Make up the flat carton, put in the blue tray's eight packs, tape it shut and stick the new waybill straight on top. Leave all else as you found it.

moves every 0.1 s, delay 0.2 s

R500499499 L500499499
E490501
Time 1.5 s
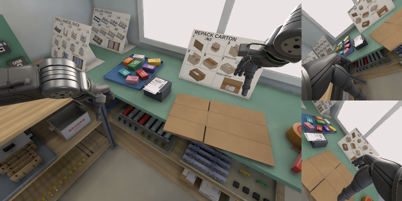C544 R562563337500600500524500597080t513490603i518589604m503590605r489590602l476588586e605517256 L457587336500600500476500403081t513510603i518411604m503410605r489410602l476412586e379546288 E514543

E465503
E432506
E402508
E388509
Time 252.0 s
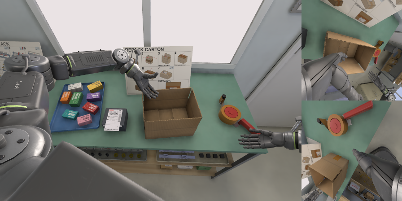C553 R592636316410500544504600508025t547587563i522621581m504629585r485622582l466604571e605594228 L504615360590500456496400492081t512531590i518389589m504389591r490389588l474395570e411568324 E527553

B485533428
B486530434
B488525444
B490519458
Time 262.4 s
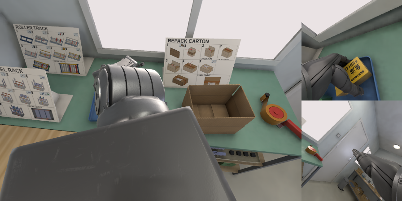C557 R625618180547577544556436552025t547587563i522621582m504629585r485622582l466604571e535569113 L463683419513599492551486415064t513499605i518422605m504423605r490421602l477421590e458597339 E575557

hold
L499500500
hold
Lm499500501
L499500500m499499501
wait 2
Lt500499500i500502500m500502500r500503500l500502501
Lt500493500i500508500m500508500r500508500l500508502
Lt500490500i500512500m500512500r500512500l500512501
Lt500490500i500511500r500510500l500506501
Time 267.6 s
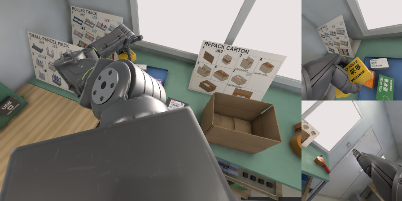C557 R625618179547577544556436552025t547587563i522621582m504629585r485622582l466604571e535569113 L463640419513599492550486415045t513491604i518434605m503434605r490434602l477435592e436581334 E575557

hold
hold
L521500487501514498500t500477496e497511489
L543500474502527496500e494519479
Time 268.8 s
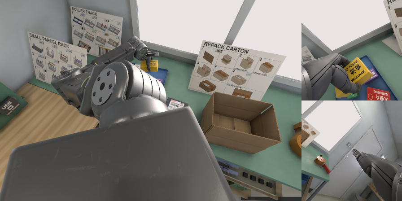C557 R625618180547577544556436552025t547587563i522621582m504629585r485622582l466604571e535569113 L498639398518598491481495402045t513491604i518434605m503434606r490434602l477435592e434589325 E575557

L570483456512532492500
L569481455513531492500
L568481454513530494500
L567482453514529495500e517502518
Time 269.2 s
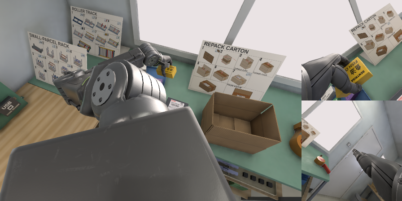C557 R625618180547577544556436552025t547587563i522621582m504629585r485622582l466604571e535569113 L520635385524597495447509416045t513491604i518434605m503434606r490434602l477435592e434591325 E575557

L566484451514529496500
L565486449514530497500
L564488446514531499500
L563491445513532500500
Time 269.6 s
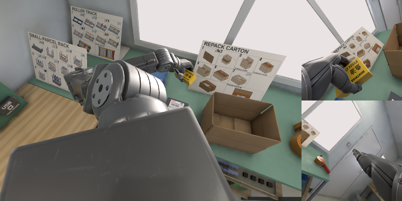C557 R625618180547577544556436552025t547587563i522621582m504629585r485622582l466604571e535569113 L541629370528596502425523438045t513491604i518434605m503434606r490434602l477435592e439592330 E575557

L562494443513533501500
L561496443512534502500
L559499442511535503500
L557500442511535504500
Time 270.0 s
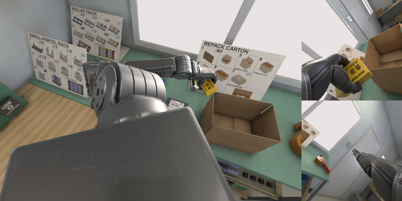C557 R625618180547577544556436552025t547587563i522621582m504629585r485622582l466604571e535569113 L561627353529595506409530471045t513491604i518434605m503434606r490434602l477435592e450592339 E575557

L556502442510536504500
L553502445509534504500
L538501460506526503500
L521499476
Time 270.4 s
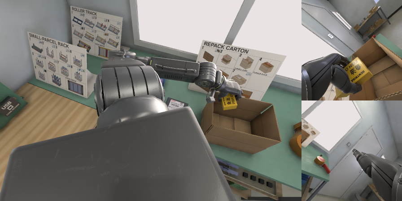C557 R625618180547577544556436552025t547587563i522621582m504629585r485622582l466604571e535569113 L580628334527596507404527511045t513491604i518434605m503434606r490434602l477435592e470589349 E575557

L507498490501507500500
L500499497
hold
hold
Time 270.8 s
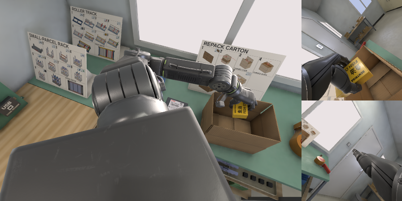C557 R625619180547577544556436552025t547587563i522621582m504629585r485622582l466604571e534569113 L587628326526596506407524529045t513491604i518434605m503434606r490434602l477435592e482590350 E575557

L497520501500500512500
L495541502499500524500
L493558503499501535500
L492564503499501539500
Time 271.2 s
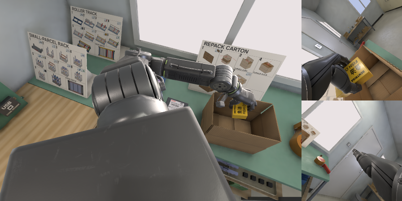C557 R625618180547577544556436552025t547587563i522621582m504629585r485622582l466604571e535569113 L587631327522597506406519529045t513491604i518434605m503434606r490434602l477435592e483590350 E575557

L492565502499501538500
L492565501499501534500
L494564500499501525500
L495562499500501515500
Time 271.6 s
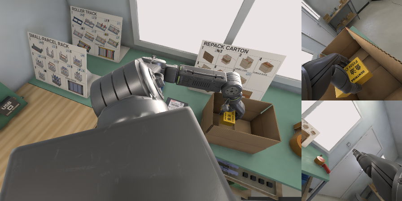C557 R625618180547577544556436552025t547587563i522621582m504629585r485622582l466604571e534569113 L583652328481598505406481530045t513491604i518434605m503434606r490434602l477435592e495595346 E575557

L497556500
L497548500
L498538500
L499528500
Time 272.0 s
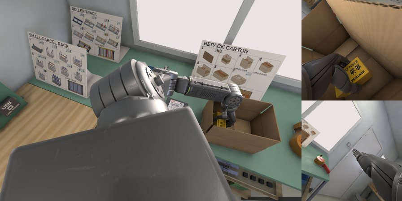C557 R625618180547577544556436552025t547587563i522621582m504629585r485622582l466604571e534569113 L581671328463593504412464531045t513491604i518434605m503434606r490434602l477435592e506601338 E575557

L499517500
hold
hold
hold
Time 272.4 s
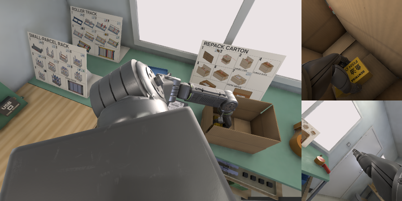C557 R625618180547577544556436552025t547587563i522621582m504629585r485622582l466604571e534569113 L582680328464593505412464531045t513491604i518434605m503434606r490434602l477435592e508604334 E575557

Lt501475496i499513498r501503499
hold
Lt500487499i499507499m500504499r500502500
Lt499500500i501500500m500500501r499500500l500499500
Lt500501500i501499500m500499500r499499500
Lt500501500i501498500m500498500r500498500l500498500
Lt500501500i500498500m500497500r500497500l500497500
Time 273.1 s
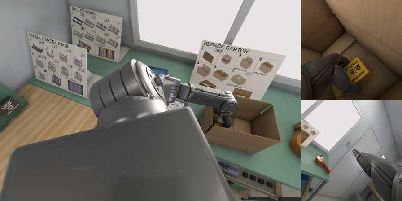C557 R625618180547577544556436552025t547587563i522621582m504629585r485622582l466604571e534569113 L582680328464593505412465530047t513493605i518433605m503434606r489434602l477435592e508604334 E575557

Lt500502500i500497500m500496500r500496500l500496500
Lt500504500i500495500m500492500r500494500l500493500
Lt500503500m500491500
Lm500494500
